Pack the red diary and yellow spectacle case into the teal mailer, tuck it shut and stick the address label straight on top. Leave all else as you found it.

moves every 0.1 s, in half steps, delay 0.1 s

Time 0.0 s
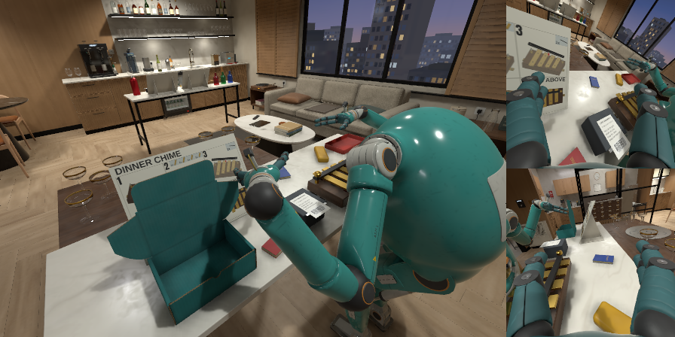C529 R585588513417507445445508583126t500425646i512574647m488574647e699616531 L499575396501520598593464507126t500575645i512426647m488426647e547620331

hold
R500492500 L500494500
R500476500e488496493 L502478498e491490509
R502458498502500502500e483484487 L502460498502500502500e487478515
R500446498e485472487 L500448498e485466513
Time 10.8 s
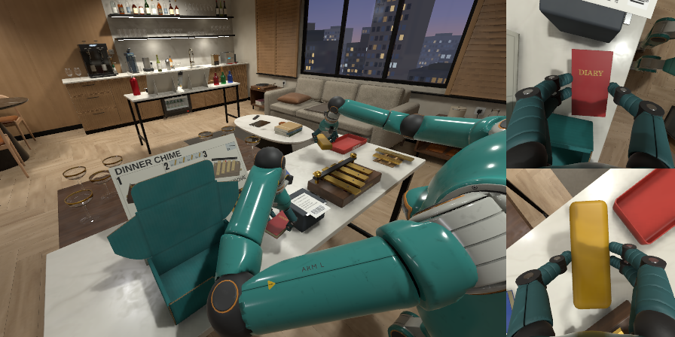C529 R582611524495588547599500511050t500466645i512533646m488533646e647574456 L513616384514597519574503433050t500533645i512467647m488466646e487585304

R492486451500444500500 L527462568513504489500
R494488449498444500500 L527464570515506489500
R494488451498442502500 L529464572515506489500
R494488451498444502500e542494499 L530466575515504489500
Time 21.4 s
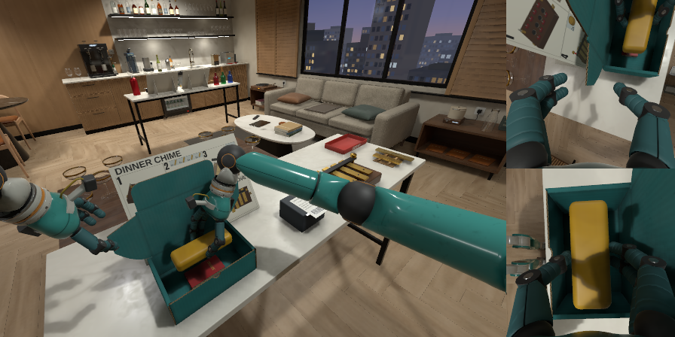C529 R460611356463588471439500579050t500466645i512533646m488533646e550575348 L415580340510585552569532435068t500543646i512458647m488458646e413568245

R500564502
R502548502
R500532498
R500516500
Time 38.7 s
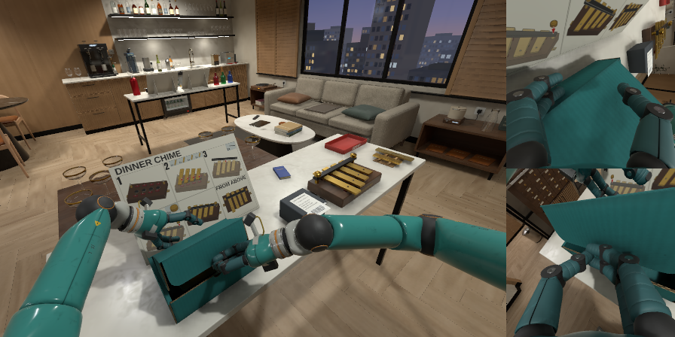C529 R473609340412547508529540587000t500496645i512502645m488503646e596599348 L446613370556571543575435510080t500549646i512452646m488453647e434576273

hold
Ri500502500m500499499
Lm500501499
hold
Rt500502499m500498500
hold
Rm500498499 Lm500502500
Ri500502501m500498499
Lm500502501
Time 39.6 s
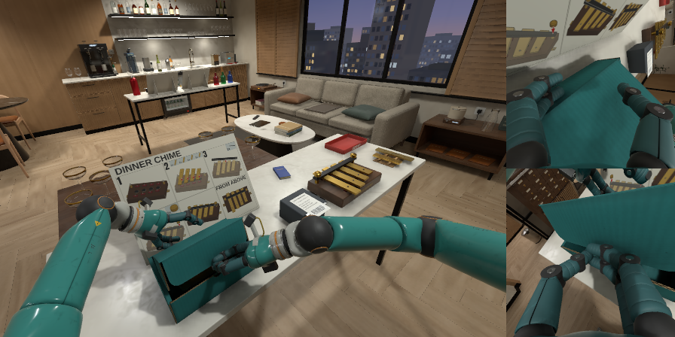C529 R473609340412547508529539587000t500495645i512503645m488504646e596600347 L446613370556571543575435510080t500549646i512452646m488452647e434576273

hold
hold
hold
hold
hold
hold
Lm500501500
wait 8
Rt500501499
hold
Rt500502499
Rm500498499
R498502504 L502502496504504502500
R496504504 L505502492511512509500
R496506504 L503504488515518511500
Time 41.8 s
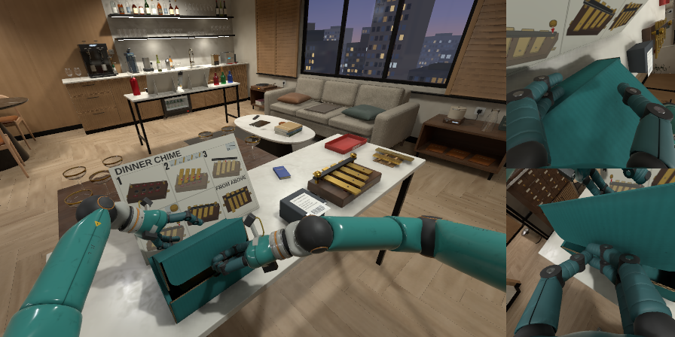C529 R473609340412547508529539587000t500495645i512503645m488503646e596600347 L446613370556571543576435509081t500549646i512452646m488452647e433577273

R496504504 L503504488515520511500
R496504504 L503504488513518511500
L503504488513516509500
L501504488511516509500
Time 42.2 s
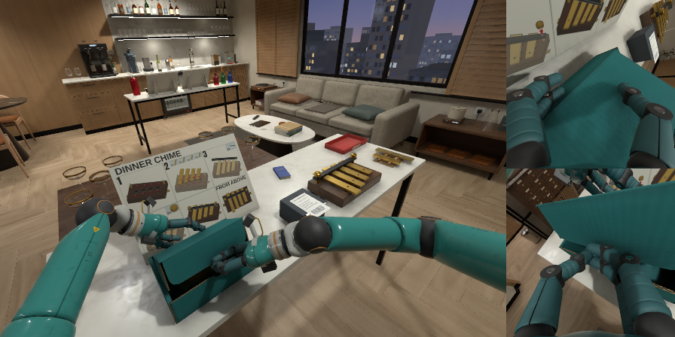C529 R472610340412547509530539587000t500495645i512503645m488503646e595600347 L447614368555571544581442490080t500549646i512452646m488453647e431579270

L501506488511516509500
L501508488511516509500m500499500
L501510488509514509500
L501510488507512509500t500499500
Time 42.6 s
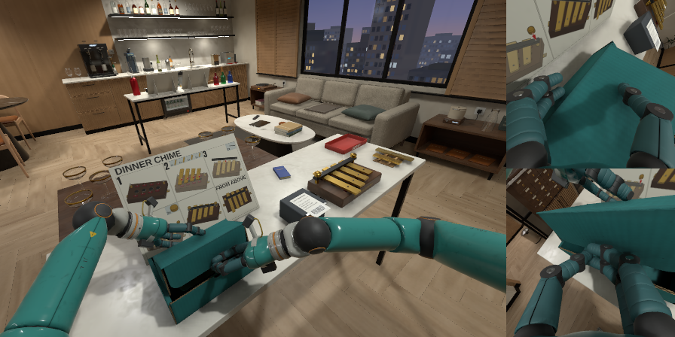C529 R472611340412547508530540587000t500495645i512503645m488503646e595600347 L447614366556570544582449476081t500550646i512452646m488453647e430580267

L501512490507512509500
R502496494 L501512490507512509500
R511494485 L501514488507514511500
R527486482 L501514486511518513500
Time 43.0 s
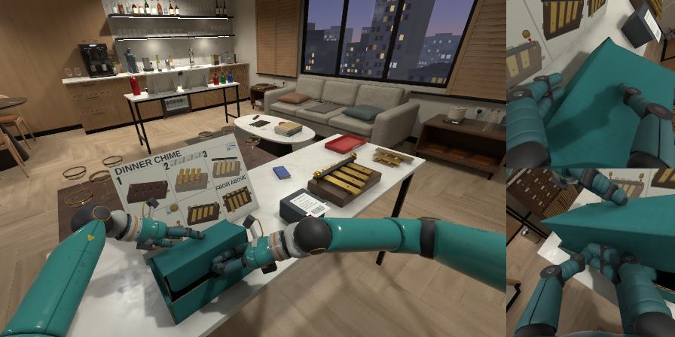C529 R472611340412547508530540587000t500495645i512503645m488503646e596600347 L447614365556570544583453468081t500550645i512452646m488452647e429581266

R547478486502498500500 L499514484515520515500
R571482493514494499500e572468505 L499512486517524515500
R590486503530488498500 L499512486519526517500t500498500
R601492512542484497500i500499500 L499514486521526518500
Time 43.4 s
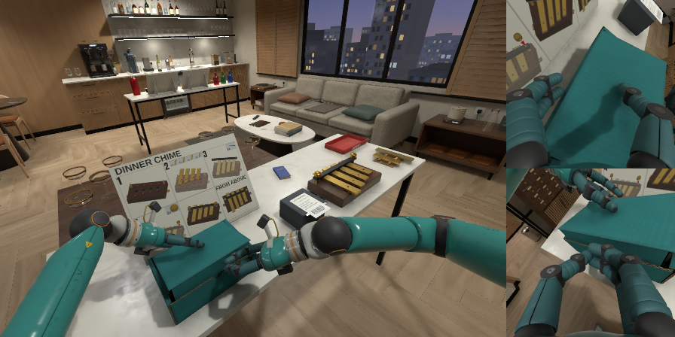C529 R483607337412547509528536589000t500495645i512505646m488503646e605598347 L447616362556570544580466452081t500550645i512452646m488452647e428583263

R605498516548484496500 L497514484521524518500
R605498516550484496500e618414475 L495510488517522513500
R603498516548482496500 L495510492511516511500
R589500515542484495500 L496508496507510509500
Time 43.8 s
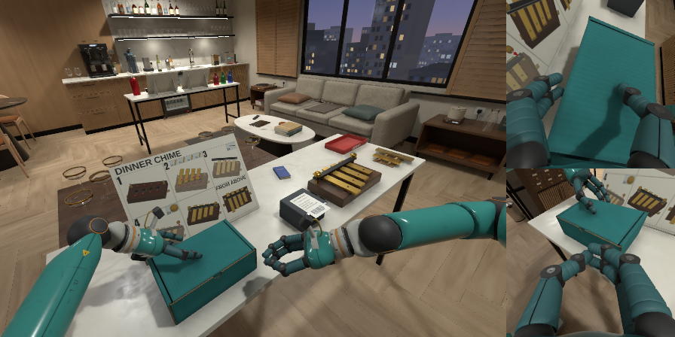C529 R503606340412545514519506598000t500495645i512504646m488503646e631582344 L447617360556570544574481436080t500549645i512452646m488452647e427585260

R569500511534488497500e571442457 L496508496506506504500
R559500510528488498500e560474448 L496510496504506504500
R557500512528490498500e556478446 L494510498t500500501
R561500519530490498500e548460449 L492500501
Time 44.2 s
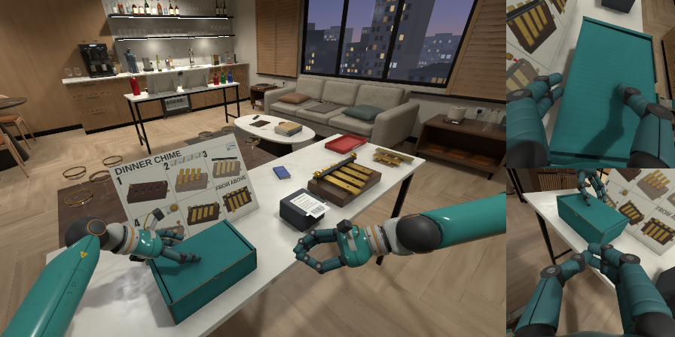C529 R523606343411542518507474596000t500495645i512504646m488503646e648569334 L447617359557570544570488429080t500548645i512452646m488452647e426585260

R562498523532490498500e544448451 L488490503
R564500529536488497500 L484476501t500499500
R569500541542486495500 L475454486
R572500560548484496500 L468442474498494500500t500500499
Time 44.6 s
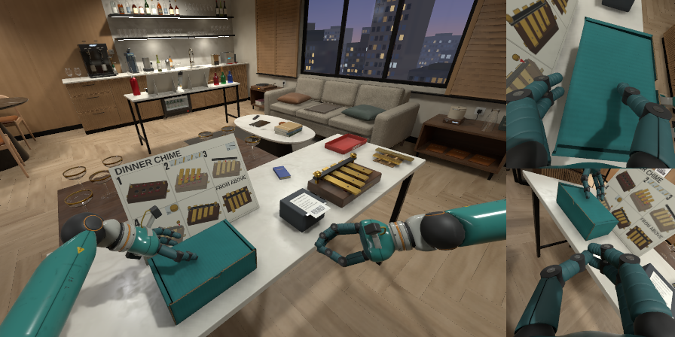C529 R534606347410539520500454589000t500495645i512504646m488503646e658558323 L445616359556571543569488429080t500549646i512452646m488452647e426583261

R566500577550484496500 L470450474488478499500e476484472
R558500587548484496500 L477464480480464497500t500501500
R553500592548482496500 L485472485478458494500
R553500594550482498500 L487474489476456496500
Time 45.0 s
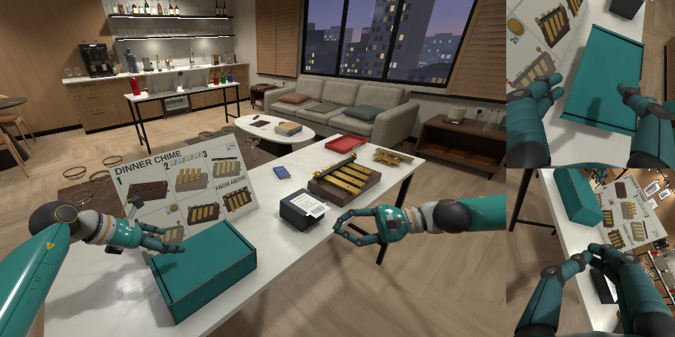C529 R549605361409534522488426566000t500495645i512504646m488503646e663555316 L439605354551573545577484438080t500548645i512452646m488452647e421579255

R553500592550484498500 L489478489476456496500
R553500590548484496500 L489478491476458494500
R550500586546484495500t500502499 L489482491476460494500
R542500575540488497500 L489482491480464497500
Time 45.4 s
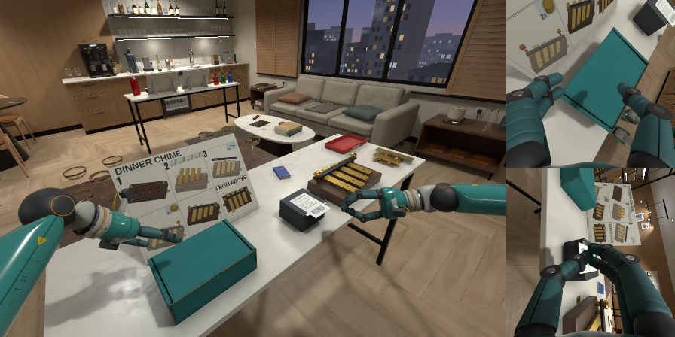C529 R562605384406527521479406526000t500495645i512504646m488503646e661562318 L435599351537580547593472474081t500549646i512452646m488452647e418574252

R527502546524494498500 L494488494488478497500
R511500517510498499500
R502498504 L500500500498498500500
hold
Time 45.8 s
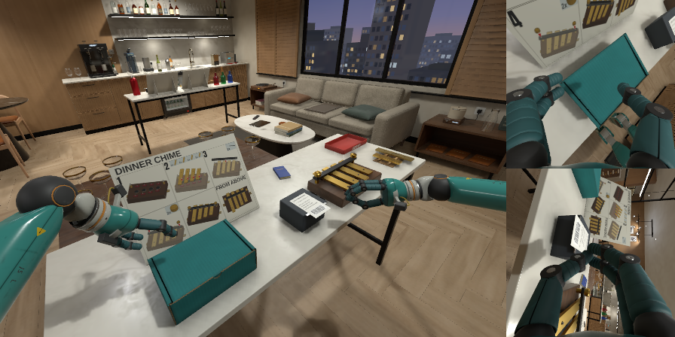C529 R568605395405524520476403505000t500495645i512504646m488503646e659568321 L434597350531584545595469494081t500549646i512452646m488452647e417571252

hold
L500500500
hold
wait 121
R498504500 Lt500499500i500501500m500501500
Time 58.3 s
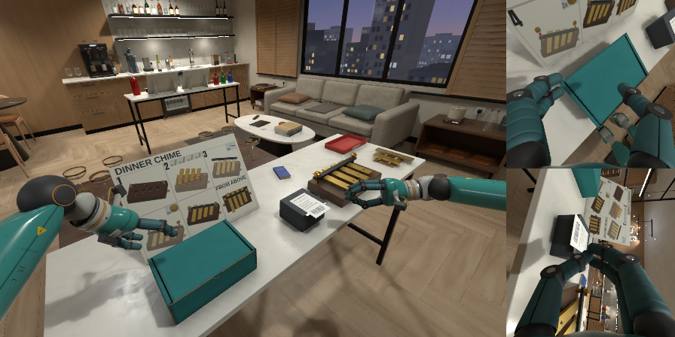C529 R568605395405524520476403505000t500495645i512504646m488503646e659568321 L434597350530584545595469494081t500549646i512452646m488452647e417571253

R490518497t500500499i500501500m500500499 Lt500495500i500505500m500505500
R482532495t500493500i500507500m500507500
R481538493t500487501i500513501m500513501 Li500505500m500505500
R479540490t500486501i500513501m500514501 Lt500498500i500505500m500505500
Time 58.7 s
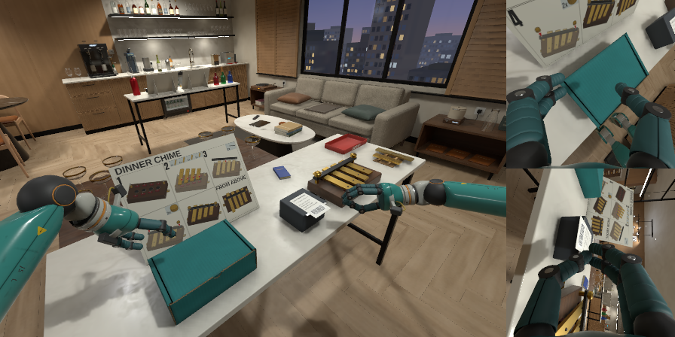C529 R565610394405524520476403505000t500492645i512508646m488507646e658571322 L434597350530584545595469494073t500545646i512456646m488456647e417571253

R479540490 Lt500498500i500505500m500505500
R476538494 Lt500496500i500505500m500505500
R466524501500498500500i500502500 Lt500496500i500505500m500505500
R455508509 Lt500495500i500505500m500505500
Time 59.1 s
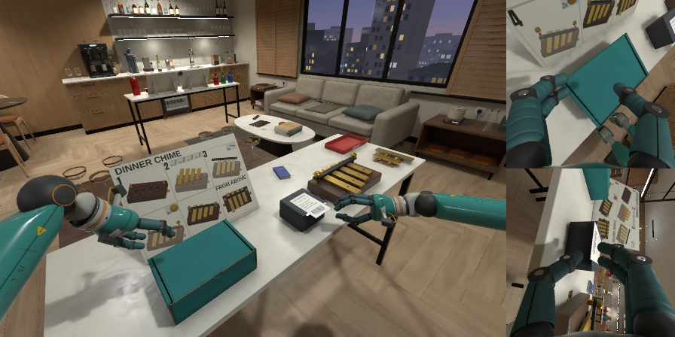C529 R560618393405524520477403505021t500480645i512518647m488518647e656577322 L434597350530584545595469494064t500542646i512461646m488462647e417571253

R455502511 Lt500495500i500505500m500505500
R461500507 Lt500495500i500505500m500505500
R471500506 Lt500495500i500505500m500505500
R482500505 Lt500495500i500505500m500505500
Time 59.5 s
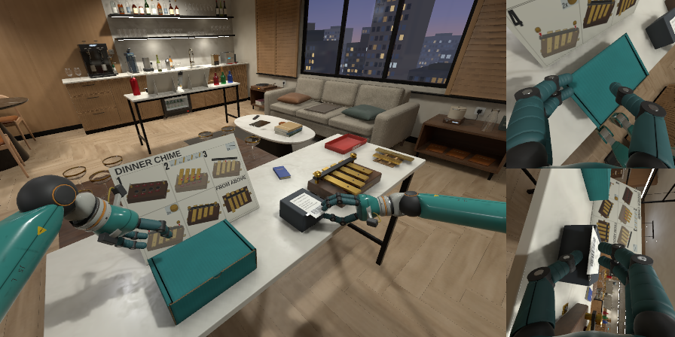C529 R551618394405524519477403505022t500480645i512519647m488519647e651580327 L434597350530584545595469494052t500536646i512467646m488467647e417571253

R490500503 Lt500495500i500505500m500505500
R494500502 Lt500495500i500505500m500505500
Lt500494500i500505500m500505500
Lt500494500i500505500m500505500
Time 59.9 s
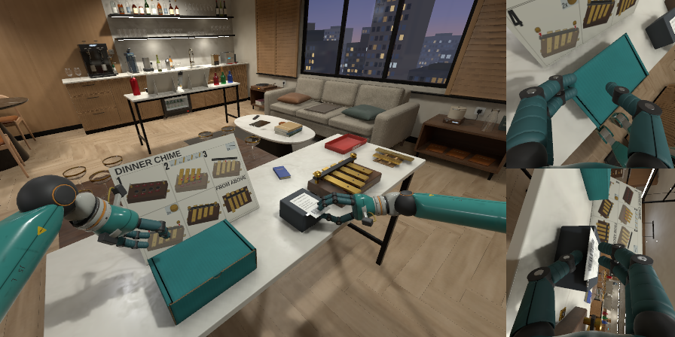C529 R549618395405524520477403505022t500480645i512519647m488519647e649581329 L434597350530584545595469494041t500530646i512473647m488473647e417571253

Lt500494500i500505500m500505500
Lt500494500i500505500m500505500
Lt500494500i500505500m500505500
Lt500494500i500505500m500505500
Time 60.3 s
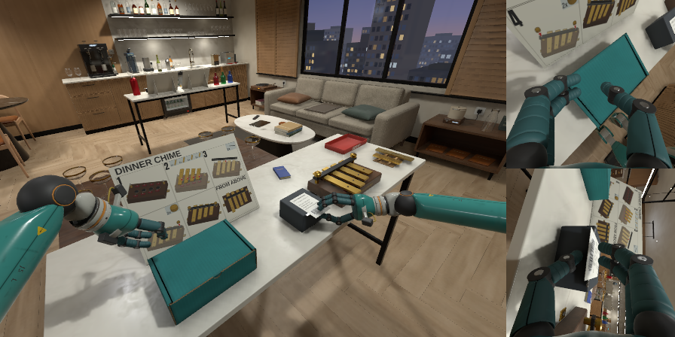C529 R549618395405524520477403505022t500480645i512519647m488519647e649581329 L434597350530584545595469494029t500524646i512478646m488478647e417571253

Lt500494500i500505500m500505500
Lt500494500i500505500m500505500
Lt500494500i500505500m500505500
Lt500494500i500505500m500506500
